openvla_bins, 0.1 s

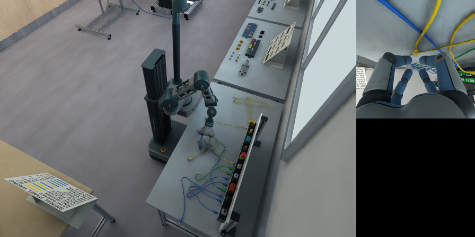R 180 210 1500, -21 97 8, 55 19 -81, 33, tips 0 -26 158, 25 0 157, 0 26 158, -26 0 157. Base. Camera 1385, -1 -59 -81

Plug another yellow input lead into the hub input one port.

128 131 132 126 128 129 52 128 128 128 128 128 128 128 128 128 128 128 128 128 128 128
